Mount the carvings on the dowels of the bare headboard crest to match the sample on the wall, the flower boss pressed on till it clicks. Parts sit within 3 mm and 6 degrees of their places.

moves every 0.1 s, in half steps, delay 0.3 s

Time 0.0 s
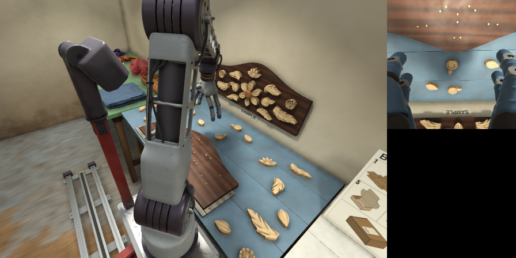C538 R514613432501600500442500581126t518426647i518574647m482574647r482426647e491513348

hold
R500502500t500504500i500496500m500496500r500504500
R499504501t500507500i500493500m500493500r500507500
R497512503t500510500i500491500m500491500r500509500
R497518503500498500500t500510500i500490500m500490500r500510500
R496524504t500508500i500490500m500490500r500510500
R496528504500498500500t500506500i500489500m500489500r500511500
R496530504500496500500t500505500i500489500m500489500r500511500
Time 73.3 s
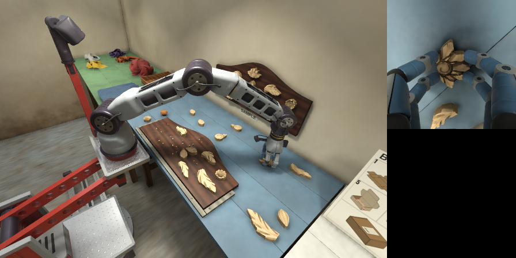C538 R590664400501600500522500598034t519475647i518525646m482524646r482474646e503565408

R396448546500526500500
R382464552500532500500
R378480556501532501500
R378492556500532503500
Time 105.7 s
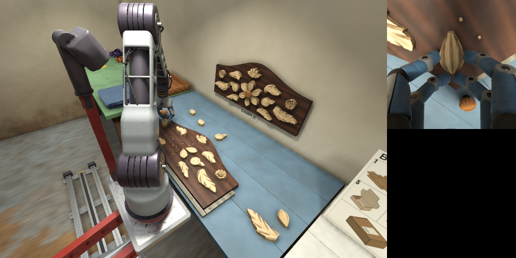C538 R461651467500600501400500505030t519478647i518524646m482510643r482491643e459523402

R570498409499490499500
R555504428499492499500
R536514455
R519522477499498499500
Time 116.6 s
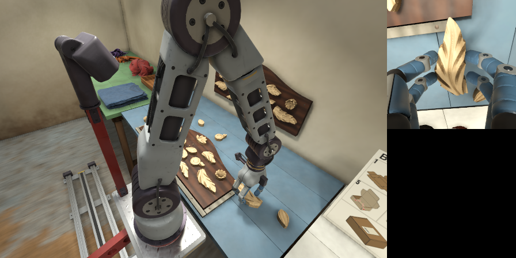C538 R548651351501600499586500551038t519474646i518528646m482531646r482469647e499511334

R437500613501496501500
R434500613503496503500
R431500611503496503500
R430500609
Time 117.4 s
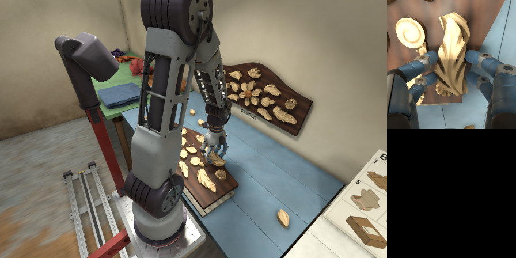C538 R521651399501600499583500555038t519474646i518528646m482531646r482469647e490511352

R414502597501496501500
R411502595501496501500
R408502592501496501500
R405500589501496501500
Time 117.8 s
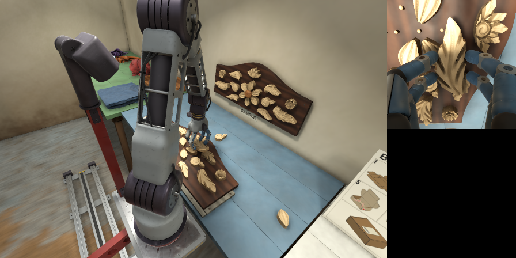C538 R503651420501600499582499558038t519474646i518528646m482531646r482469647e485514363

R400502585501496501500
R397502580501496501500
R396502575501496501500
R394500571
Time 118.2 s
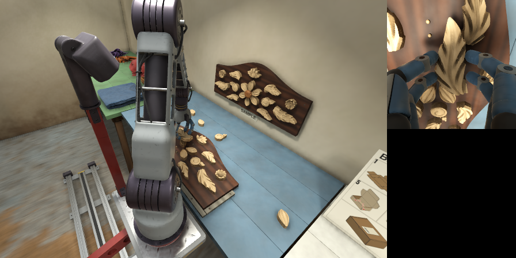C538 R483651439501600500580499560038t519474646i518528646m482531646r482469647e477518374

R402500560501496501500
R414502549
R439510534
R463518520m500485497r500516496
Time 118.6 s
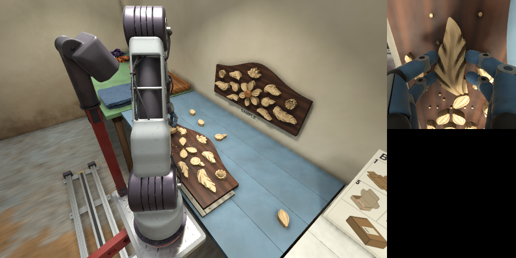C538 R460651454501600500578499562038t519474646i518528646m482531646r482469647e467524384

R485522508
R494522503
R500514500
R500504500501498501500
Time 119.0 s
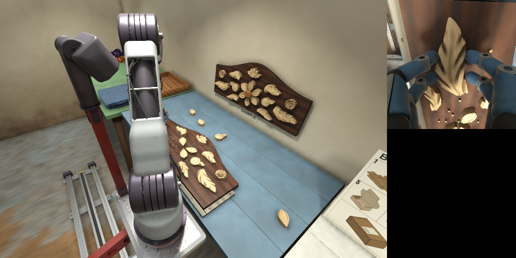C538 R449654460501600500578499563038t519474646i518528646m482531646r482469647e461528390

hold
hold
hold
R500504500497500500500
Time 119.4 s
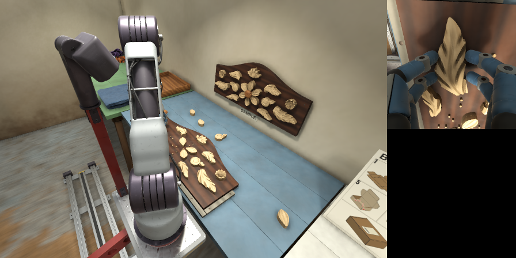C538 R448656460500600501577499563038t519474646i518528646m482531646r482469647e460530392

R500508500
R500510500
R500508500
R500508500
R500508500
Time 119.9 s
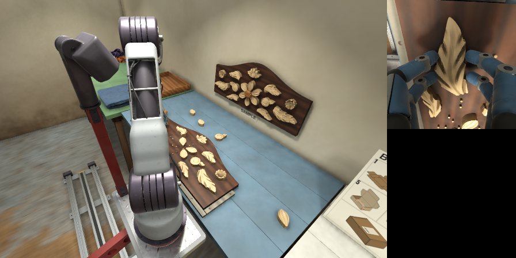C538 R448657460500600500577500564038t519474646i518528646m482531646r482469647e460530392

R500510500
R500510500
hold
R500502500
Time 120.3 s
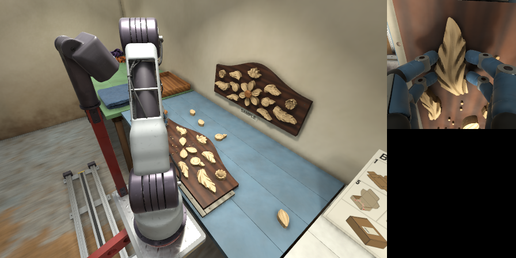C538 R448659460500600500577500564038t519474646i518528646m482531646r482469646e460531393

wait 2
Rt500505499i500493499m500492499r500508499
Rt500499500i500499500m500499500r500501500
Ri500501500m500501500r500499500
hold
Rt500499500i500501500m500501500r500499500
Ri500501500m500501500
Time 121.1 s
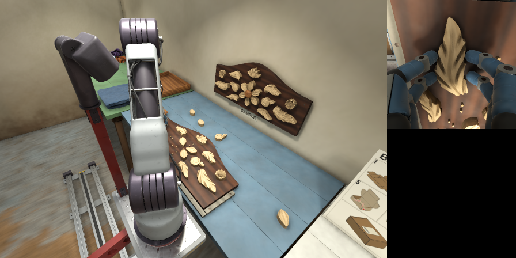C538 R448660460500600500577500564041t519472647i518529647m482532647r482468647e460532394

Rt500495500i500505500m500505500r500495500
Rt500494500r500496500
Rm500503500r500497500
Rm500499500r500500499
Rt499499500r500502500
Rm500498500
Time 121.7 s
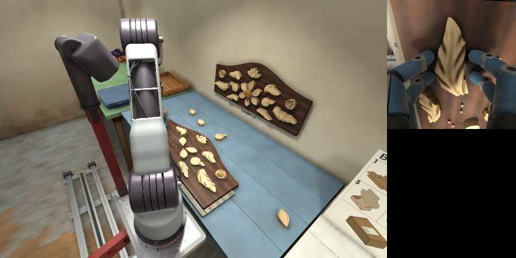C538 R448660460500600500577500564050t519467647i518533647m482537647r482464647e460532394

R500494500
R500482500
R499470504500502500500t500503500i500497500m500497500r500503500
R492460512500506500500t500502500i500498500m500498500r500502500
R480464528499518499500t500505499i500492499m500492499r500508499
R465480550499534499500t500502500i500498500m500498500r500503500
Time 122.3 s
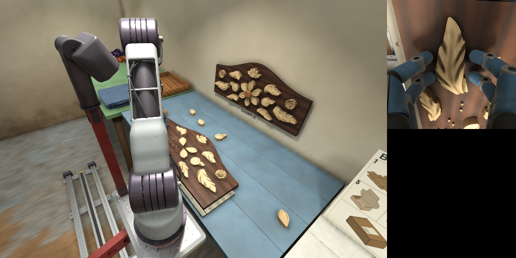C538 R448658460500600500577500564053t518465647i518534647m482535647r482465647e460531393

R451498574500550500500t500503500i500497500m500497500r500503500
R438508595501564501500t500500501i500502500m500500501r500499500
R435514598500566500500i500501500r500499500
R440516589501562499500t500499500
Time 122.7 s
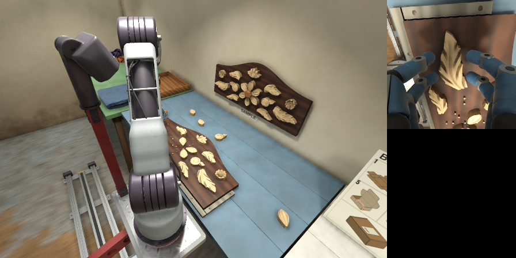C538 R444651466501600499585500552043t518470646i518529646m482530646r482471646e458531393

R452512570503550500500
R468508547503532500500m500500499
R483504525501516501500
R492502509501506501500
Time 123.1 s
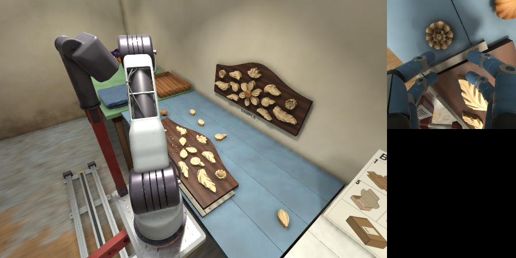C538 R431654486501600499600499509045t518470647i518530646m482530647r482470646e451546406

hold
hold
R500500500500500500500
R500502500
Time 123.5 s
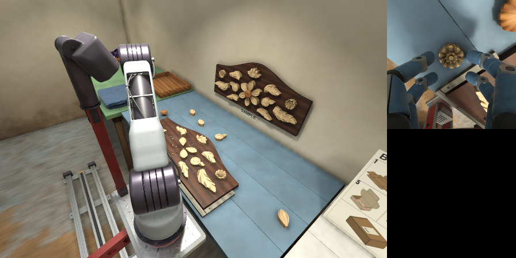C538 R426655492500600500600500493045t518469647i518530646m482530646r482470646e449552410

R500510500
R500520500
R500530500
R500536500
R500532500
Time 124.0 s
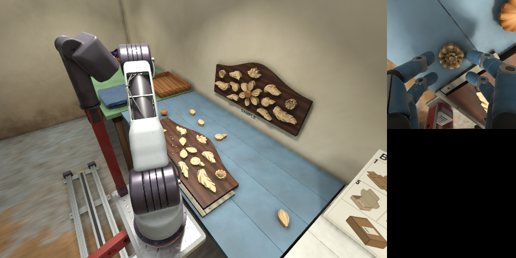C538 R426655492500600500600500492045t518469647i518530646m482530646r482470646e449552410

R500526500t500502500i500499500m500499500r500501500
R500516500t500505500i500495500m500495500r500505500
R500510500t500508500i500492500m500492500r500508500
Rt500510500i500490500m500490500r500511500
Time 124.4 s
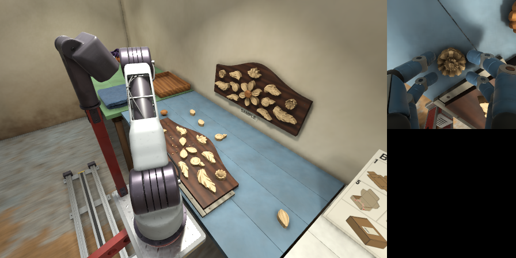C538 R426662493500600500600500493045t518469647i518530646m482530646r482470646e448555412

Rt500511500i500489500m500489500r500511500
Rt500501499i500498499m500498499r500502499
Rt500503498i500493497m500492497r500507497
Rt500507496i500488495m500487495r500512495
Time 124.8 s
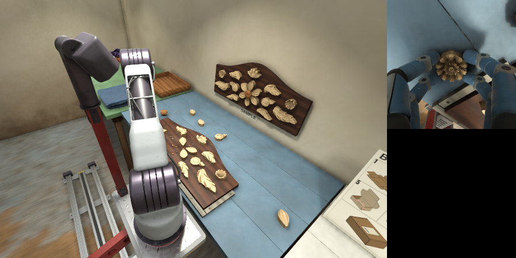C538 R426665492500600500600500493031t518477647i518524646m482524646r482476647e448556413

Ri500489496
R500498500i500490497
R503488500r500513496
R507474498
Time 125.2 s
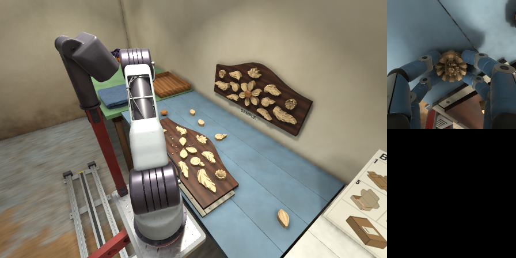C538 R426665492500600500600500493028t518478646i518522646m482523646r482477646e448556413

R521456489500494500500
R539446478500488500500
R561448466499480499500
R580462457499474499500
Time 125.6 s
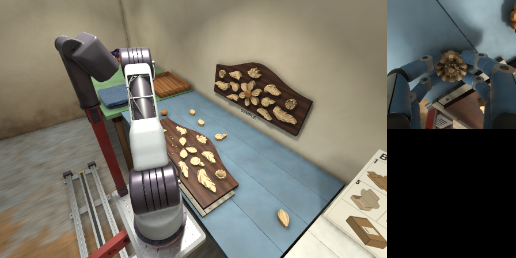C538 R427662492500600501600500493026t519479646i518521646m482523646r482477646e448554412

R591478451499472499500
R593492449500472500500
R584498452497474500500
R572500460497476500500
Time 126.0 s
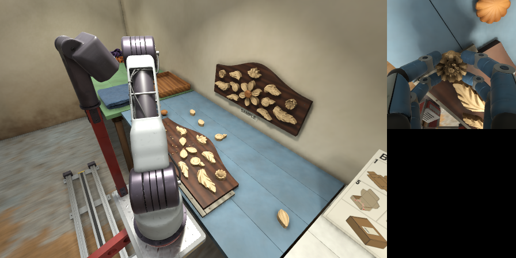C538 R439652486501600500600499506026t519479646i518521646m482523646r482477646e455543405

R551510474499482499500
R532520483499490499500
R515526492
R506524497
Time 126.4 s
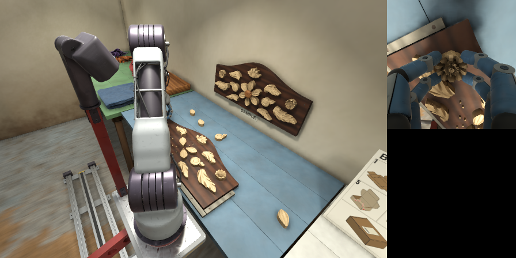C538 R457651476500600500597500526026t519479646i518521646m482523646r482477646e464535399

R500514500
hold
hold
hold
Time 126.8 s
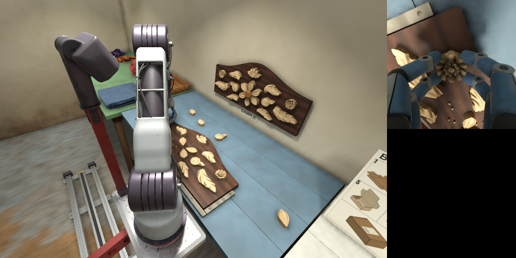C538 R462656474501600499595500530025t519479646i518520645m482523646r482477646e466536400

R500502500t499505499i501493498r501513496
R500506500500498500500
R500510500
R500510500
R500508500
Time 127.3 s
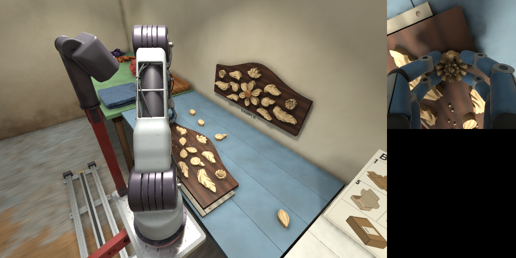C538 R462657474501600499595499530025t519479646i518520645m482523646r482477646e466536400

R500508500
R500510500
R500510500
R499506501
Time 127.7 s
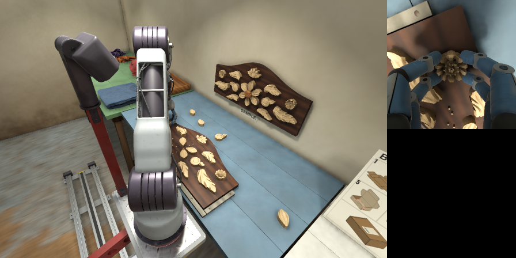C538 R462659474501600499595499531025t518479646i518520645m482523646r482477646e466537401

Ri501493498m501487496r501513496
R500502500
hold
hold
Rt500503499i500496499m500494498r500506498
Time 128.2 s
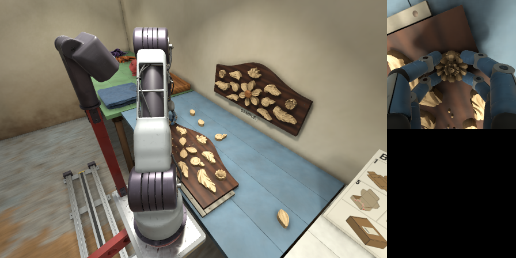C538 R461660474501600499595499531026t518479646i518521646m482523646r482477646e466538402

Rt499500500i500499500m500499500r500501500
Rt500499500i500501500m500501500r500499500
hold
Rt500499500i500501500m500501500r500499500
Rt500499500i500501500
Rt500495500i500505500m500505500r500495500
Rt500492500i500508500m500507500r500493500
Rm500505500r500495500
Rt500497500m500502500r500498500
hold
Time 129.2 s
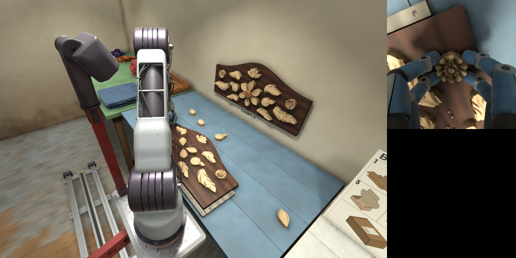C538 R462660474501600499595499531033t518475646i518524646m482526646r482474647e466538402

hold
R500498500i500500501
R500496500
R500490500
R500482500
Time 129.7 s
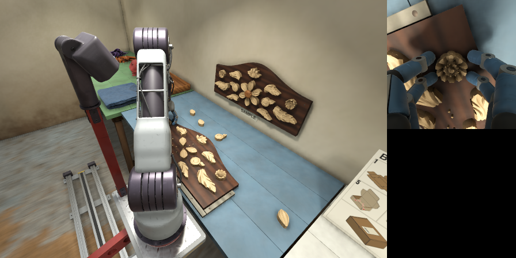C538 R462660474501600499595499531046t518469646i518531646m482531646r482469647e466538402

R501476501
R503474503
R513474512
R531474528500502500500
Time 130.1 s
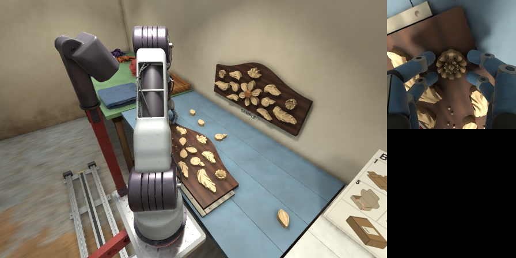C538 R462657474501600499595499531046t518469646i518531647m482531646r482469647e466537401

R557480550500504500500
R580492570501504501500
R596504585501504501500
R604510590503506500500
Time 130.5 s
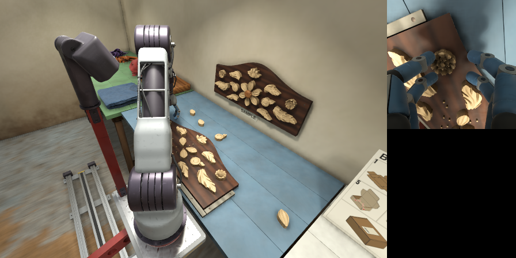C538 R466652478501600499595499530046t518469646i518531647m482531646r482469647e468536400

R602514588
R591514578501504499500
R571510562501504499500
R547506540
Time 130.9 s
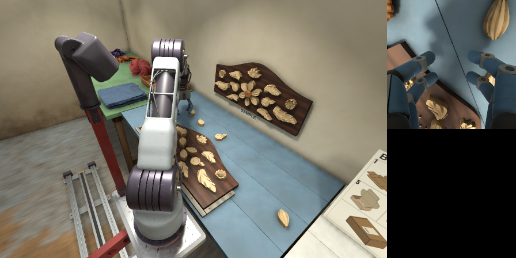C538 R487652496500600500597500526046t518469646i518531647m482531646r482469647e478547410

R524504522
hold
R501500501
hold
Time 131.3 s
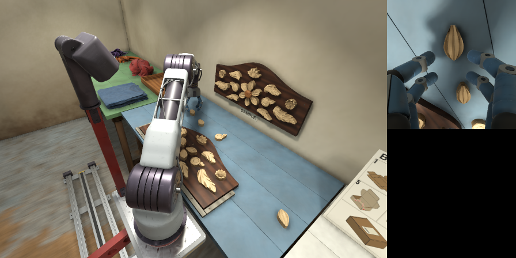C538 R500654508501600500597499524046t518469646i518531647m482531646r482469647e485562419

hold
R500510500
R499520501
R499530501
R500534500
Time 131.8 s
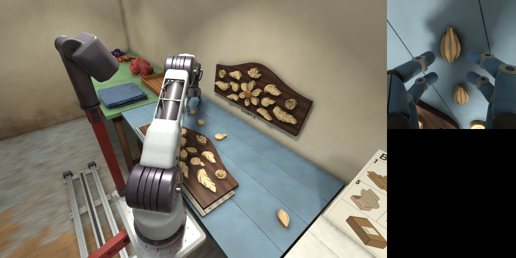C538 R500655508501600501597499524046t518469646i518531647m482531646r482469647e486563419

R500532500
R500524500t500501500i500498500m500499500r500502500
R500516500t500505500i500494500m500495500r500505500
R500508500t500508500i500491500m500492500r500508500
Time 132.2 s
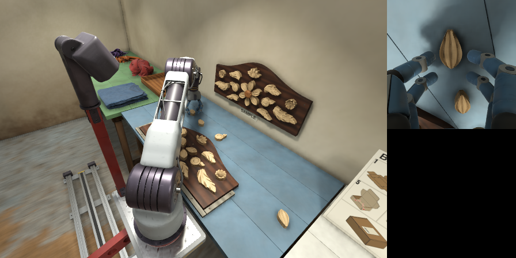C538 R500661508501600500597499524046t518469646i518531647m482531646r482469647e486566421

R500502500t500510500i500489500m500489500r500510500
Rt500510500i500494500m500489500r500510500
Rt500499500i500499499m500495500r500505500
Rm500496500r500504500
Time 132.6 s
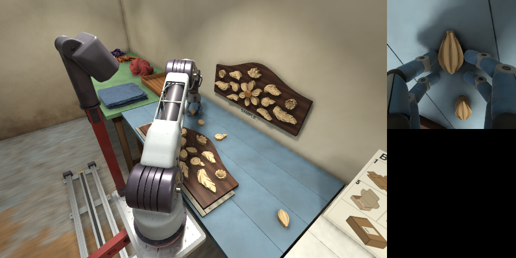C538 R500664509501600500597499524034t518475646i518525647m482525646r482475647e486567421

Rt500505498i500490497m500497498r500504498
Rt500511497i500486497m500492497r500508497
R500498497t500514496i500484495m500489495r500511495
R497488486501504501500i500484495m500491497r500508497
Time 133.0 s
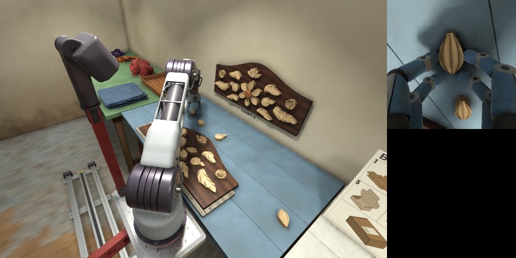C538 R500664509501600501597499524033t518475647i518524647m482518646r482482647e486567421

R490474469501510501500m500495498
R483456441500522500500t500511497m500499500
R475446412500532500500
R470450388500540500500
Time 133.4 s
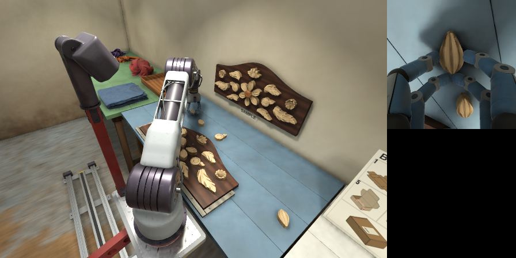C538 R500662506500600501597499522030t518477647i518523647m482507642r482492642e486565420

R465466376499544501500
R462482370499546501500
R463494369499548501500
R463500369499548501500
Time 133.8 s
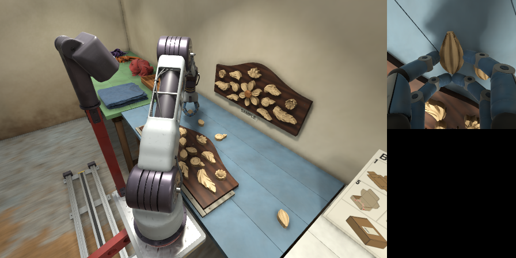C538 R495653487501600502600499498030t518477647i518523647m482507642r482493642e483545407

R463500369499546501500
R463498369499546501500
R463498369499546501500
R463500369497546500500
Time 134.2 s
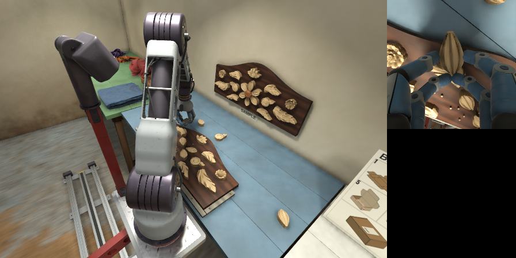C538 R487651459500600502593501463030t518477647i518523647m482507642r482493642e479528389

R465500370497546500500
R468500384499542501500
R472500401499536501500
R480508430499526501500
